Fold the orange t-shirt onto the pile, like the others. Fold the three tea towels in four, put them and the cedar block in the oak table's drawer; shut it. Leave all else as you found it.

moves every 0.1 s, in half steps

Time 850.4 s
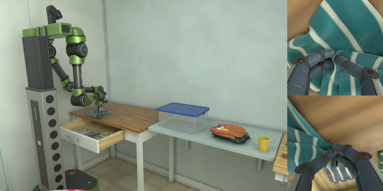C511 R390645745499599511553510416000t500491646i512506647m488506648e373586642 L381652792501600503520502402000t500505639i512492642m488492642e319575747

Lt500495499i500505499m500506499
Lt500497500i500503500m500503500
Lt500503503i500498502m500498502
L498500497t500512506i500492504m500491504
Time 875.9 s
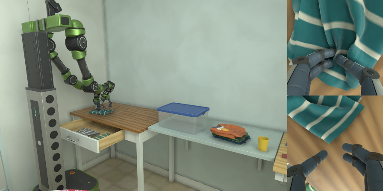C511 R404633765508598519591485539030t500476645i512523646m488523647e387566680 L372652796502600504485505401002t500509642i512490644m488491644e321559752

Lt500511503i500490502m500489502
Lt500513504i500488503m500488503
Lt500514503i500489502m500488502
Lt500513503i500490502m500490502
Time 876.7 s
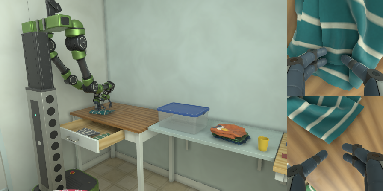C511 R404633765508598519591485539030t500476645i512523646m488523647e387566680 L372651797502600504485505401027t500520644i512476647m488476646e321559753

Lt500481493i500519494m500518495
Lt500477490i500521492m500521493
Lt500482492i500517494m500517494
Lt500492498i500509498m500509498
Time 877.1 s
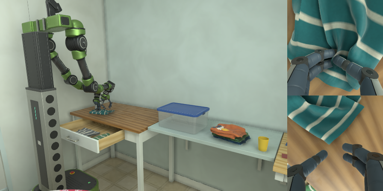C511 R404633765508598519591485539030t500476645i512523646m488523647e387566680 L372652797502600504485504401000t500504639i512491642m488491642e321559752

Lt500498501i500504500m500504500
Lt500499501i500503500m500502500
Lt500501502i500502501m500501501
Li500501501m500501501
Lt500504502i500499501m500499501
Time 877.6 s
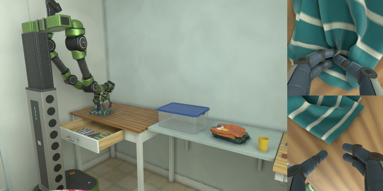C511 R404633765508598519591485539030t500476645i512523646m488523647e387566680 L372652797502600504485505401000t500506642i512492644m488492644e321559752

Lt500509504i500495502m500495502
Lt500510505i500494503m500494503
Lt500506503i500497502m500496502
Lt500494497i500506498m500506498
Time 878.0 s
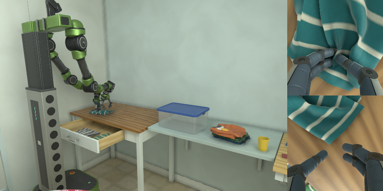C511 R404633765508598519591485539030t500476645i512523646m488523647e387566680 L372651797502600505485505401003t500509644i512490646m488489645e321559752

Lt500484492i500515494m500514494
Lt500480489i500518492m500517492
hold
L498500497m500514494
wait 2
L498500497
L498498497
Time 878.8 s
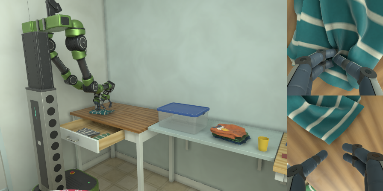C511 R404633765508598519591485539030t500476645i512523646m488523647e387566680 L372651797502600504485505401000t500505642i512493644m488494644e321559752

hold
L498492497
L498488497
L498482497m500514493
L499478498
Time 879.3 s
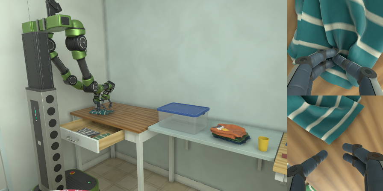C511 R404633765508598519591485539030t500476645i512523646m488523647e387566680 L372650796502600504485504401000t500505642i512493645m488494644e320560751

L499474498t500483490
L499476498
L499482498
hold
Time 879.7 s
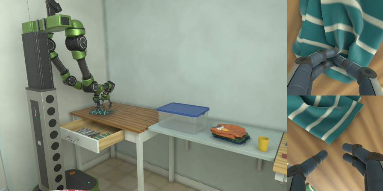C511 R404633765508598519591485539030t500476645i512523646m488523647e387566680 L372646796502600504485504401000t500505642i512493645m488494644e319561750

hold
hold
L496496505502502499500
L494494510502506499500
L490494515502508499500
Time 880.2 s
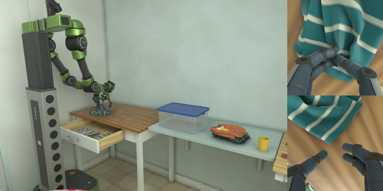C511 R404633765508598519591485539030t500476645i512523646m488523647e387566680 L371646797502600505484505401000t500505642i512493645m488494644e319561750

L490494515503510501500
L489496516503510501500
L490496518504510500500
L490496518504510500500
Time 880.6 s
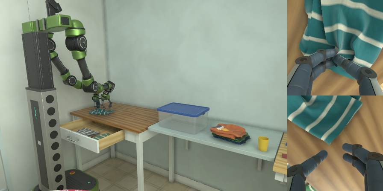C511 R404633765508598519591485539030t500476645i512523646m488523647e387566680 L370645800502600506479506402000t500505642i512493645m488494644e319560751

L490498518503510498500
L488500519502510499500
L488502519502510499500
L488502519503510501500
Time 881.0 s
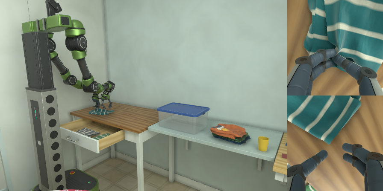C511 R404633765508598519591485539030t500476645i512523646m488523647e387566680 L368645804503600507473508404000t500505642i512493645m488494644e319560753

L489504516503510501500
L490502511
hold
hold
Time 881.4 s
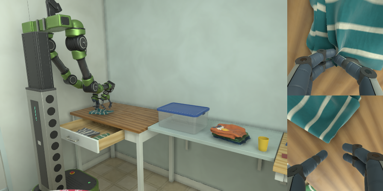C511 R404633765508598519591485539030t500476645i512523646m488523647e387566680 L367646806503600508469509405000t500505642i512493645m488494644e319559754

hold
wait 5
L501498502
L502498503t500487493i500512494m500511495
L501498506t500498499i500502499m500501499
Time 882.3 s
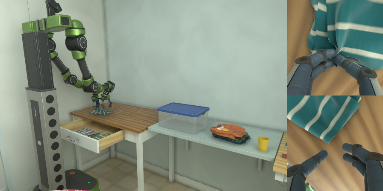C511 R404633765508598519591485539030t500476645i512523646m488523647e387566680 L367646806503600508469509405000t500505642i512493645m488494644e320558755

L501496506t500509503i500493502m500493502
L502496508t500515504i500488502m500487503
L501498506t500513504i500490502m500489502
L501498506t500512502i500489501m500488501
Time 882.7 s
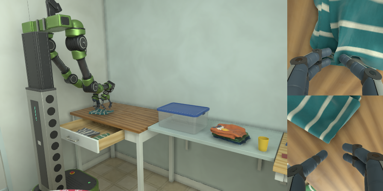C511 R404633765508598519591485539030t500476645i512523646m488523647e387566680 L367646808503600508469509405018t500518646i512483647m488483647e321557756

L501498506t500504500i500496500m500496500
L502496508t500507500i500493500m500493500
L501494506i500495500
Lt500504500
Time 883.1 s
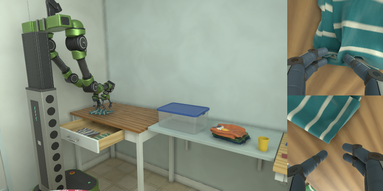C511 R404633765508598519591485539030t500476645i512523646m488523647e387566680 L368646809503600508469509405032t500526646i512476647m488476647e322556758

L500496500
hold
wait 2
L501482497507500496500
L501468495513500495500
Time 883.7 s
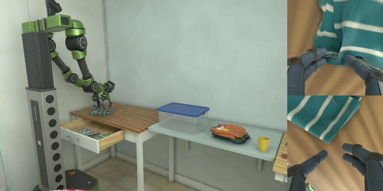C511 R404633765508598519591485539030t500476645i512523646m488523647e387566680 L368645810504600509469509405034t500526646i512475647m488475647e321556758

L502460492518500494500
L504464491519500493500
L511476491514500496500
L523490491
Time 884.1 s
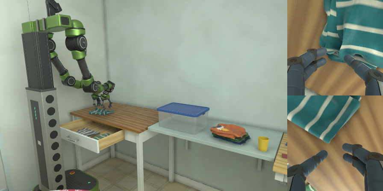C511 R404633765508598519591485539030t500476645i512523646m488523647e387566680 L368640809507598518470520407034t500526646i512475647m488475647e316562750

L538496494
L550500494
L557500494
L560502492
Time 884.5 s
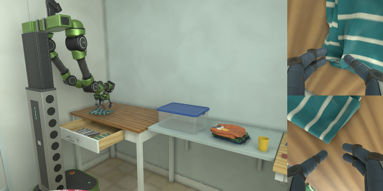C511 R404634765508598519591485539030t500476645i512523646m488523647e387566680 L376640808507598519470521407034t500526646i512475647m488475647e321560751

L554502493
L545502494
L534508494
L526512496
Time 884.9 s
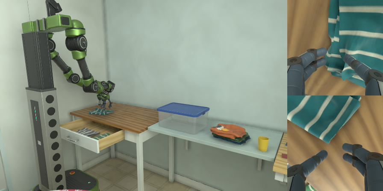C511 R404633765508598519591485539030t500476645i512523646m488523647e387566680 L384640807507598519470521407034t500526646i512475647m488475647e327555754

L519522496
L514526496
L510528497
L505526497
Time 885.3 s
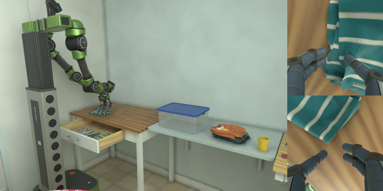C511 R404633765508598519591485539030t500476645i512523646m488523647e387566680 L387644807507598519470521407034t500526646i512475647m488475647e331552757

L497520499
L487516501
L478512506
L470508509
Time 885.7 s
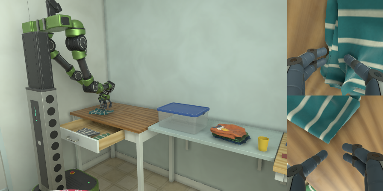C511 R404633765508598519591485539030t500476645i512523646m488523647e387566680 L386648808507598519470521407034t500526646i512475647m488475647e332550759

L467504511
L467500511
L464498510
L462498511
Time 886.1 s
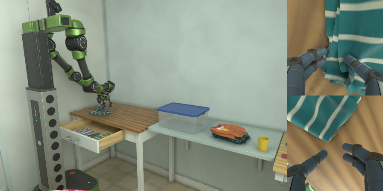C511 R404633765508598519591485539030t500476645i512523646m488523647e387566680 L381649810507598519470520407034t500526646i512475647m488475647e329552758

L462498511
L461498512
L462498514
L462498514
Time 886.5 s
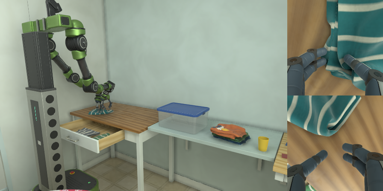C511 R404633765508598519591485539030t500476645i512523646m488523647e387566680 L375649812507598519470521407034t500526646i512475647m488475647e324555757

L462498514
L463498513
L462498511
L462498511
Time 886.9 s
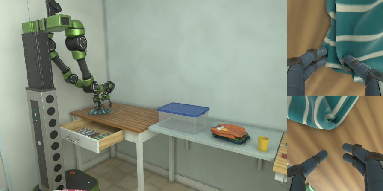C511 R404633765508598519591485539030t500476645i512523646m488523647e387566680 L369649815507598519470521407034t500526646i512475647m488475647e321557757

L463496513
L465496512
L467494511
L471490506
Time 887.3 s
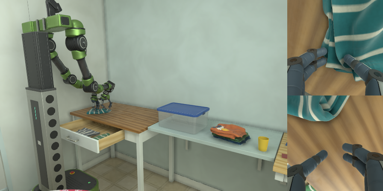C511 R404633765508598519591485539030t500476645i512523646m488523647e387566680 L363649817507598519470521407034t500526646i512475647m488475647e317559756

L476482503
L480474498
L484464493
L488460491
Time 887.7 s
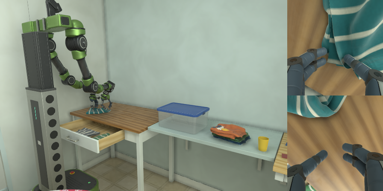C511 R404633765508598519591485539030t500476645i512523646m488523647e387566680 L359645817507598519470521407034t500526646i512475647m488475647e314561754

L493466492
hold
hold
hold
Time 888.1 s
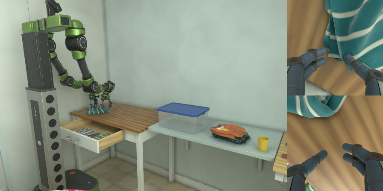C511 R404633765508598519591485539030t500476645i512523646m488523647e387566680 L359641816507598519470521407034t500526646i512475647m488475647e313562752

hold
hold
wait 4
R494492506499514503500i500501500m500501500 L498490497503496498500
R487486513500528504500t500499500 L497482495507494496500
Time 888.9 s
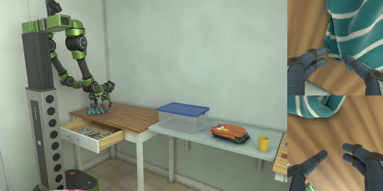C511 R403633766508598519592486536030t500476645i512523647m488523647e387566680 L359641816508598520471521407034t500526646i512475647m488475647e313562752

R482480520501540506500 L496476493509492495500
R478478522501544506500i500501500m500501500 L495472491508490493500
R478478522500546507500 L494474490508490493500
R478480522501546509500t500499500i500501500m500501500 L491476489508490493500
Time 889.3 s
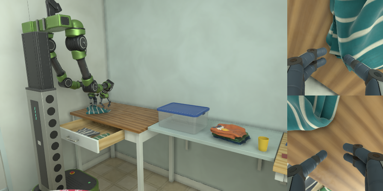C511 R400630770509598517599489512032t500475645i512524647m488524647e386566680 L358637815510596525477527407034t500526646i512475647m488475647e310565747

R480482521502546508500 L490480487505484492500
R480484521502544508500t500499500i500501500m500501500 L487480487502476492500
R480484521501544506500 L484482481498472492500
R479484524500544507500t500499500i500501500m500501500 L480482479496470493500
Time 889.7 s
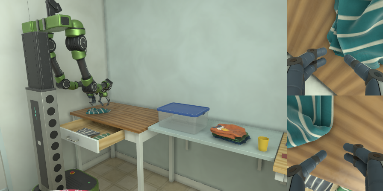C511 R397627774509598515599493486034t500474645i512525647m488525647e385567680 L356634813511596527490528405034t500526646i512475647m488475647e306567743

R479488524500546507500 L476484475495470491500
R479490524502546508500t500499500i500501500 L475482473495468491500
R480492521501544506500 L470484469497468490500
R479494520501542506500t500499500i500501500m500501500 L468484466498468492500
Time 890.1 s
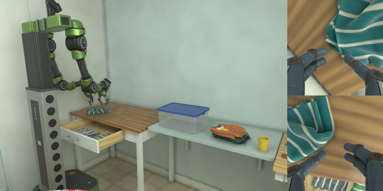C511 R394626778508599513592497461035t500473645i512526647m488525647e384567680 L351631809510596526508526404034t500526646i512475647m488475647e301570737

R480494521501542506500 L464488463498470492500
R480494521501542506500i500501500m500501500 L460488461495470491500
R480494521501542506500 L458490457495468491500
R478494522501542506500t500499500i500501500m500501500 L458492457495470491500
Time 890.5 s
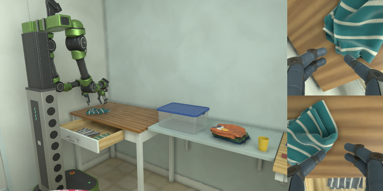C511 R390625781508599511580500441037t500473645i512527647m488526647e382567680 L345629803510596526526523406034t500526646i512475647m488475647e296572729

R481496523502542503500 L470494469497478495500
R478496522502542503500t500499500i500501500m500501500 L483496482
R480496521500542504500
R480496521501542506500t500499500i500501500m500501500
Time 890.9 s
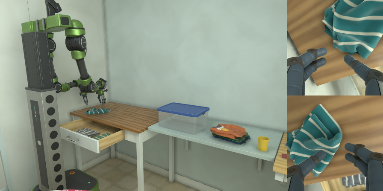C511 R387625785508599510566502425038t500472645i512527647m488527647e381567681 L342629800510596526534521408034t500526646i512475647m488475647e293573724

R481498523501542506500
R480498521501540506500
R485498514502530503500
hold
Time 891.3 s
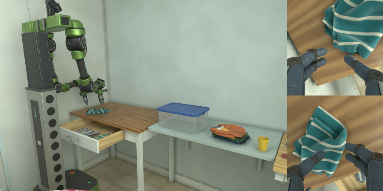C511 R384625789506599508546504411040t500471645i512528647m488528647e379566683 L342629800510596526533521408034t500526646i512475647m488475647e293573724

L501498497
hold
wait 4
R501500497
hold
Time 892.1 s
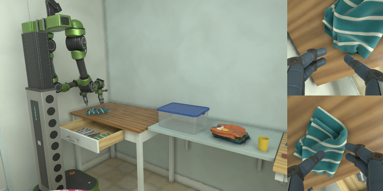C511 R384625789507599509545505411040t500471645i512528647m488528647e379566682 L342629800510596526533521408034t500526646i512475647m488475647e293573724

hold
R502506496497490499500t500499500i500501500m500502500
R504512495497480499500t500497500i500503500m500503500
R504518495497472499500
